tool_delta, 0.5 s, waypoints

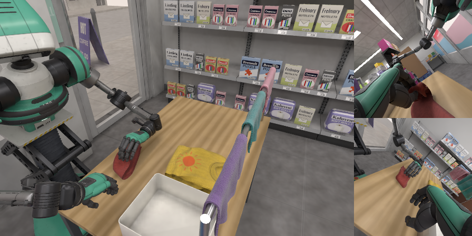R -250 569 420, 7 98 16, 38 -18 91, 35, tips 15 22 124, 21 72 125, 4 72 125, -13 72 121, -27 75 110. L -232 613 645, -39 67 -63, 34 74 58, 4, tips 15 -40 123, 21 -58 125, 4 -58 125, -12 -54 122, -28 -56 109. Base. Camera 666, -1 55 84, 100 2 0

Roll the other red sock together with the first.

R500500500500500500499t500500500i500500500m500499500r500499500l500500500 L500507496500499499496t501495498i500505499m500502499r500500500 B500500500
